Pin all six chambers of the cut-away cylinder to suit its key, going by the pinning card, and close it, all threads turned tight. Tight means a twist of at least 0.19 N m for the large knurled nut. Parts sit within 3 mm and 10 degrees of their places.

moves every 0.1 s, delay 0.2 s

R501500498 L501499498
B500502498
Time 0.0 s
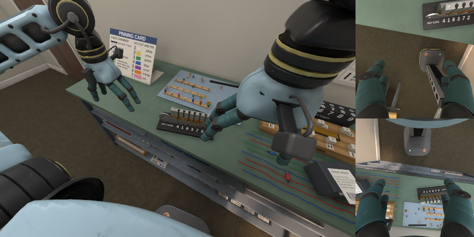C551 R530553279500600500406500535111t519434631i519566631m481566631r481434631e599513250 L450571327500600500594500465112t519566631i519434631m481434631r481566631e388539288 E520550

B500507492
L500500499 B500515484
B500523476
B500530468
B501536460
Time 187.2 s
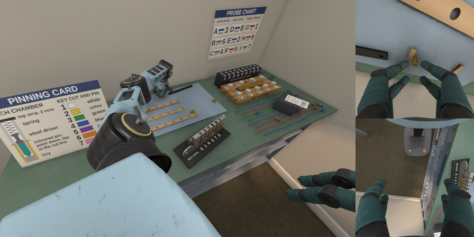C546 R554551249500600500448500586111t519434631i519566631m481566631r481434631e589512183 L467632433476594524430500429022t518519631i519481631m481481631r481518631e460568347 E559547

hold
Lt500495500i500505500m500505500r500496500
hold
Lt500495500r500496500
Lt500496500i500505500m500504500r500496500
Lt500498499i500503499m500503499r500497499
Lt500495498i500508497m500508497r500492497
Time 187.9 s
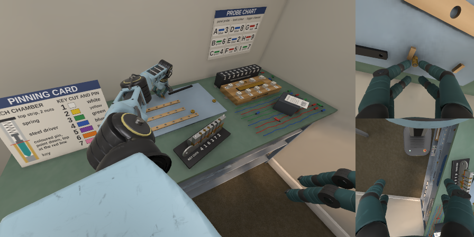C546 R554551249500600500448500586111t519434631i519566631m481566631r481434631e589512183 L467632433476594524430500429013t518514631i519485631m481486631r481515631e460568347 E559547

Lt500495498i500508497m500508497
Lm500506498
hold
hold
L499491498
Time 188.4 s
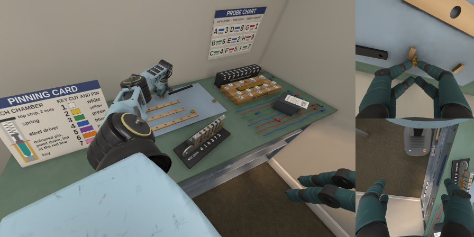C546 R554551249500600500448500586111t519434631i519566631m481566631r481434631e589512183 L467632433476594524430500429008t518512630i519488630m481494629r481508629e460568347 E559547

L500482498500501500500
L502471496500504500500
L506465492500508500500
L512464485500514500500
L520468476500520500500
L526474468500523500500
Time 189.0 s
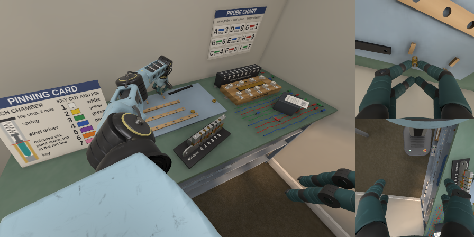C546 R554551249500600500448500586111t519434631i519566631m481566631r481434631e589512182 L468626433476594525428500431008t518512630i519488630m481494629r481508629e456565346 E559547

L530479463500525500500
L532483461499525500500
L533485460498526500500
L533487460498526500500
L533489459498526499500
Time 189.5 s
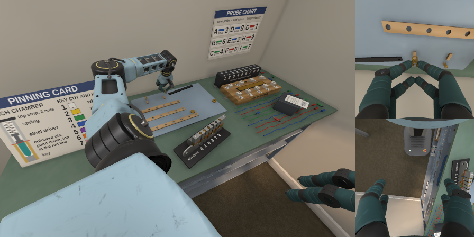C546 R554551249500600500449500586111t519434631i519566631m481566631r481434631e590512183 L478615423484593532411500455008t518512630i519488630m481494629r481508629e443551343 E559547

L533489459499525499500e488481491
L533489459499525499500
L534489460499526499500
L534489460499526500500
L534489460499526500500
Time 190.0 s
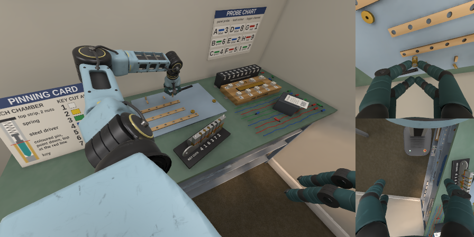C546 R554551249500600500449500586111t519434631i519566631m481566631r481434631e589512183 L491611407496594535401500488008t518512630i519488630m481494629r481508629e437541339 E559547

L534489459499526500500
L534489459499526499500
L534489459500526499500
L533489459500526499500
L533489459500526500500
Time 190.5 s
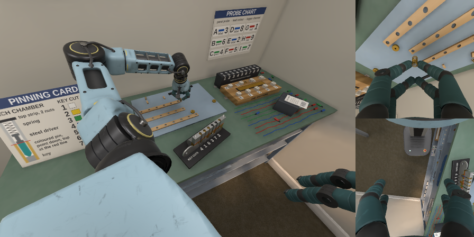C546 R554552249500600500449500586111t519434631i519566631m481566631r481434631e589512183 L505607392507594534403499523008t518512630i519488630m481494629r481508629e435538338 E559547

L533488459499525500500
L534488458499525500500
L533489458500525499500
L533489458500526499500
L532490458500526499500
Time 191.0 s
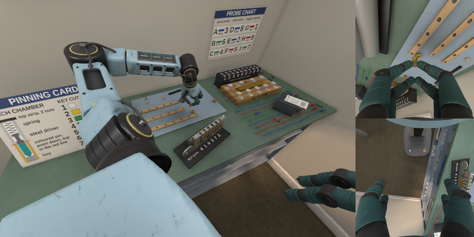C546 R554552249500600500449500586111t519434631i519566631m481566631r481434631e589512183 L518603376518594529416499555008t518512630i519488630m481494629r481508629e436539338 E559547

L533491458499526500500
L533493458499525500500
L533496458500525500500
L530501460500524499500
L526507464500522499500
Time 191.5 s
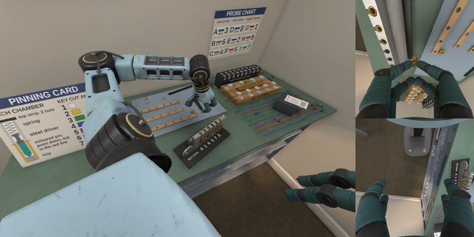C546 R554552249500600500449500586111t519434631i519566631m481566631r481434631e589512183 L532600360527594520441500581008t518512630i519488630m481494629r481508629e441547342 E559547

L518512474500517499500
L511514484500511500500
L505512492500506500500
hold
hold
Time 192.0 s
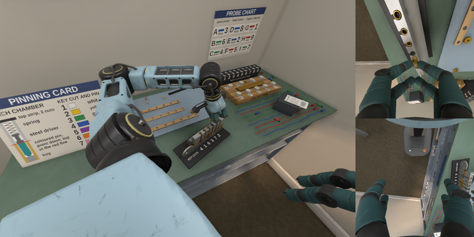C546 R553552249500600500449500586111t519434631i519566631m481566631r481434631e589512183 L541602348532594513464500593008t518512630i519488630m481494629r481508629e448557345 E559547

L499500498
hold
hold
L500501499
L500503499
L500505499
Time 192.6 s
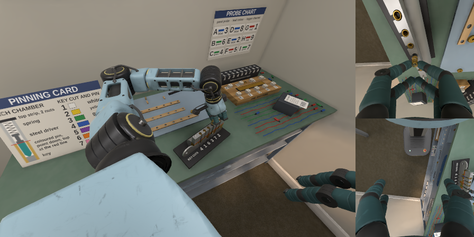C546 R553552249500600500448500586111t519434631i519566631m481566631r481434631e589512183 L542604347532594511467500594008t518512630i519488630m481494629r481508629e448558345 E559547

L500506498
L500507498
L500508498
L499507499
L499504499
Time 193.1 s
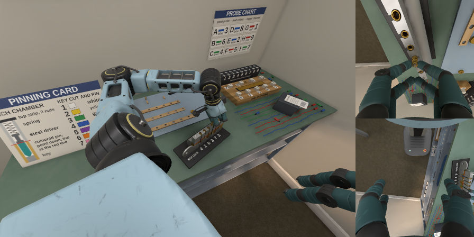C546 R553552249500600500449500586111t519434631i519566631m481566631r481434631e589512183 L542607347532594511467500594008t518512630i519488630m481494629r481508629e448559345 E559547

hold
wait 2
Lt500498499i500503499m500501500r500499500
Lt500501500i500501500m500500501r500501500
Lt500502500i500498500m500498500r500502500
Lt500504500i500496500m500496500r500504500
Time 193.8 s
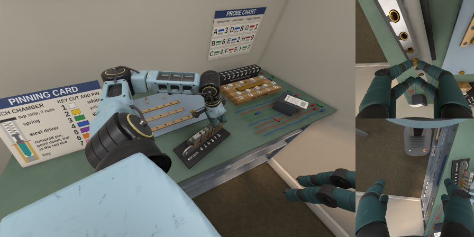C546 R553552249500600500448500586111t519434631i519566631m481566631r481434631e589512183 L542608347532594511467500594008t518512630i519488630m481494629r481508629e448559345 E559547

Lt500504500i500495500m500495500r500505500
Lm500493501r500505501
Lt500503500i500497500m500493501r500505501
Lm500494501r500505501
Lm500495501r500504501
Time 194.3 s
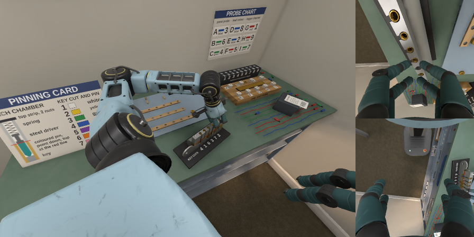C546 R553552249500600500449500586111t519434631i519566631m481566631r481434631e589512183 L542608347532594511467500594016t518517631i519484631m481489629r481512629e448559345 E559547

Li500499500r500503501
L500495499m500498501r500502501
L500488499
L494481503500499500500
L485478511500498500500
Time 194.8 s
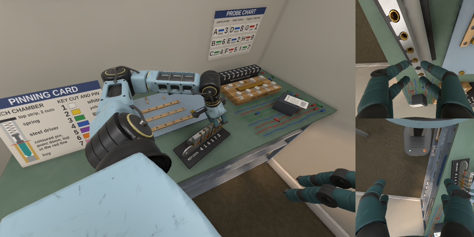C546 R553552249500600500449500586111t519434631i519566631m481566631r481434631e589512183 L542608347532594511467500594021t518519631i519481631m481482630r481518630e448559345 E559547

L472481521500496500500
L460487531500495500500
L452494538500493500500e463443475
L447500543500493500500
L445504545500492500500
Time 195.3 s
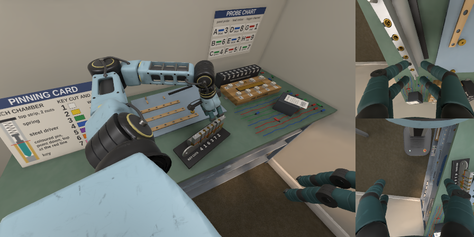C546 R553552249500600500449500586111t519434631i519566631m481566631r481434631e589512183 L535602353532594512464500593022t518519631i519481631m481481631r481518631e441548343 E559547

L444507546500492500500
L444508546500492500500
L444509545501492500500
L444509545501492501500
L444509545501492501500
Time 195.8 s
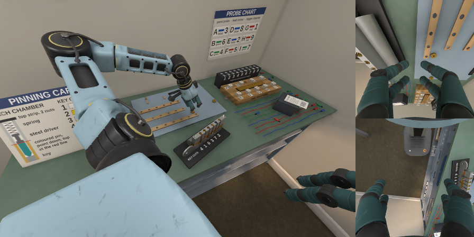C546 R554552249500600500448500586111t519434631i519566631m481566631r481434631e589512183 L517603369531594514456501590022t518519631i519481631m481481631r481518631e430531332 E559547

L444509545501492501500
L444510545501492501500
L444510545501492501500e495510500
L444510545500492500500
L444510545500492500500
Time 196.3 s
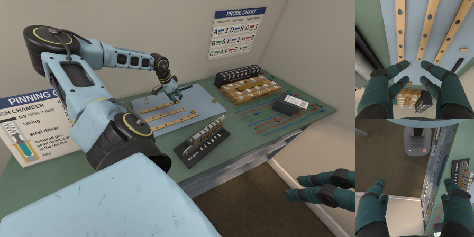C546 R554552249500600500449500586111t519434631i519566631m481566631r481434631e590512183 L492608389529594518446501584022t518519631i519481631m481481631r481518631e427529327 E559547

L444510544500492501500
L445510544501492501500
L445511544501492501500
L446513544501492501500
L448516542501492501500
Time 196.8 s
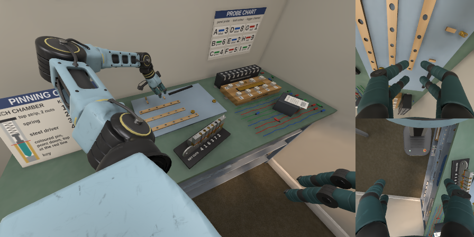C546 R554552249500600500449500586111t519434631i519566631m481566631r481434631e590512183 L472612406528594520438501578022t518519631i519481631m481481631r481518631e427534330 E559547

L453519538501493501500
L460522532501494501500
L471524523501495501500
L483523513
L493519505
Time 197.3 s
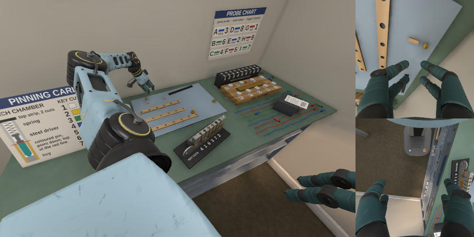C546 R554552249500600500448500586111t519434631i519566631m481566631r481434631e590512183 L450619424525594523430501571022t518519631i519481631m481481631r481518631e434545337 E559547

L498512501
hold
hold
hold
hold
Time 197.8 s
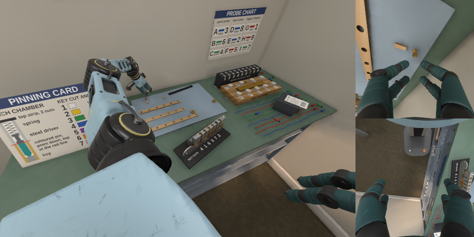C546 R554552249500600500449500586111t519434631i519566631m481566631r481434631e590512182 L446626428524594525428500569022t518519631i519481631m481481631r481518631e439552341 E559547

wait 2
L500507498
L500515498
L500519498
L500518498
L500512498
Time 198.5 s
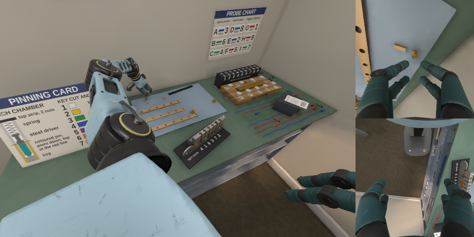C546 R554552249500600500449500586111t519434631i519566631m481566631r481434631e590512183 L446627428524594525428500569022t518519631i519481631m481481631r481518631e439553341 E559547

hold
hold
hold
hold
Lt500496500i500504500m500505500r500496500
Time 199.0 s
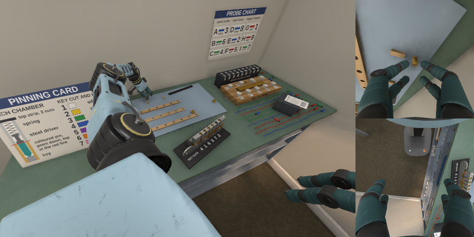C547 R557553248500600500448500586111t519434631i519566631m481566631r481434631e594513182 L449634427524594525428500569022t518519631i519481631m481481631r481518631e445557341 E559547

hold
Lt500496500i500504500m500505500r500496500
Lt500496500i500504500m500505500r500496500
Lt500496500i500504500r500496500
Lt500499500i500503499m500504499r500497499
Lt500496498i500508497m500508496r500493497
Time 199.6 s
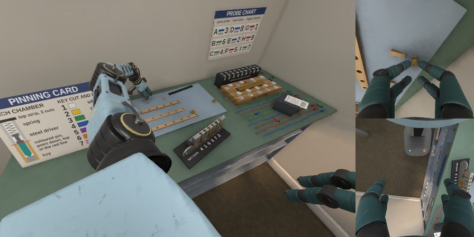C546 R554552249500600500449500586111t519434631i519566631m481566631r481434631e590512183 L446633428524594525428500569012t518514631i519486631m481487631r481514631e441555342 E559547

Lm500507497
Lt500495498m500506498r500494498
hold
hold
L500491498t500496499
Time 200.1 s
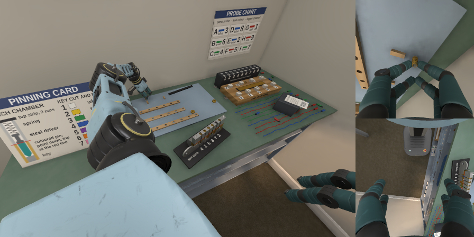C546 R554552249500600500449500586111t519434631i519566631m481566631r481434631e590512183 L446633428524594525428500569008t518512630i519488630m481494629r481507629e441555342 E559547

L500483498
L502472496
L507465492500501500500
L519463483500503500500
L532465474500505500500e474472481
L544471465500507500500
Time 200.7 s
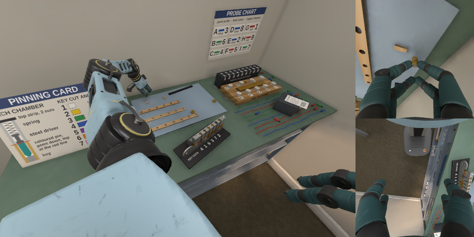C547 R557553248500600500448500586111t519434631i519566631m481566631r481434631e594513182 L450628426523594525428500569008t518512630i519488630m481494629r481507629e441552339 E559547

L550476460500508499500
L553480458500508499500
L554483457499508499500
L555485456499508499500
L555487456499508499500
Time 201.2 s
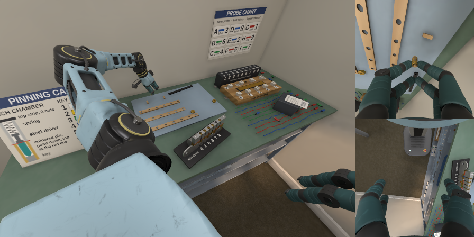C546 R554551249500600500448500586111t519434631i519566631m481566631r481434631e590512183 L460616417525594524433499574008t518512630i519488630m481494629r481507629e429539332 E559547

L555487455499508499500
L555488456499507499500e500493498
L556488455499507500500
L555488456499508500500
L555487456499508499500
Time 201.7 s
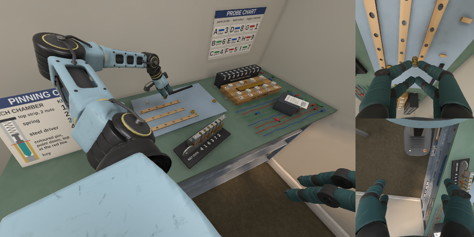C546 R554551249500600500449500586111t519434631i519566631m481566631r481434631e590512183 L484609399527594521441499581008t518512630i519488630m481494629r481507629e427532329 E559547

L555487456499508499500
L555487456500508499500
L555487456500507499500
L554487456500507499500
L554488456499507499500
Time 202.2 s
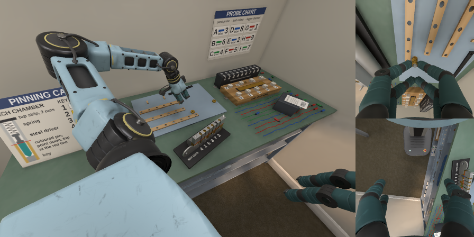C546 R554552249500600500449500586111t519434631i519566631m481566631r481434631e590512183 L506605382529594517450500587008t518512630i519488630m481494629r481507629e429532331 E559547

L554488457500508500500
L555489457500508500500
L553492458500507499500
L551495459500506499500
L545500464500506499500
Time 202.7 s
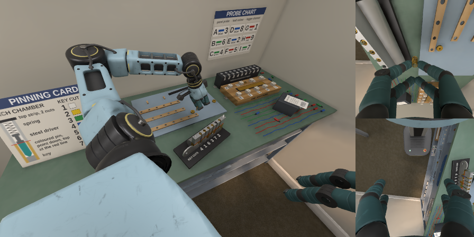C546 R554552249500600500449500586111t519434631i519566631m481566631r481434631e589512183 L528601365530594514459499591008t518512630i519488630m481494629r481507629e437542340 E559547

L538506470500505499500
L526512479500504499500
L515515487
L506512493
hold
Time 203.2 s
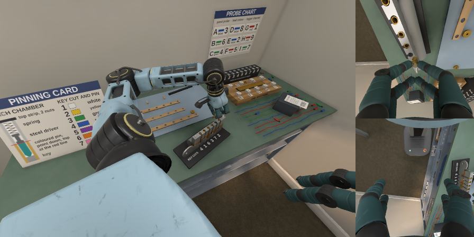C546 R554552249500600500449500586111t519434631i519566631m481566631r481434631e589512183 L545602352532594511466500594008t518512630i519488630m481494629r481507629e452562346 E559547

hold
hold
hold
hold
hold
L499499499
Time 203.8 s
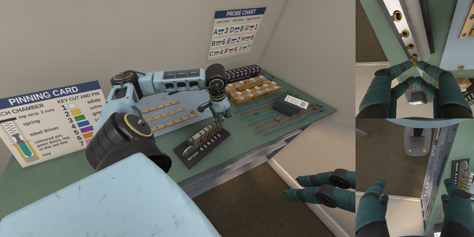C546 R554552249500600500448500586111t519434631i519566631m481566631r481434631e589512183 L547605351532594511467500594008t518512630i519488630m481494629r481507629e454564346 E559547

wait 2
L500501499
L500503500
L500505499
L500506499
L500507499
L499508499
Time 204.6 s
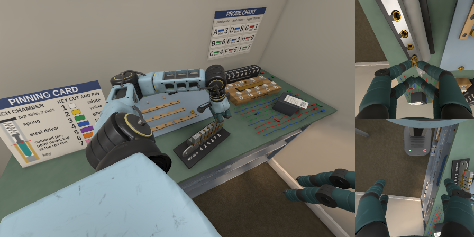C546 R553552249500600500449500586111t519434631i519566631m481566631r481434631e589512183 L547606351532594511467500594008t518512630i519488630m481494629r481507629e453564346 E559547

L499506499
hold
L500501498
hold
hold
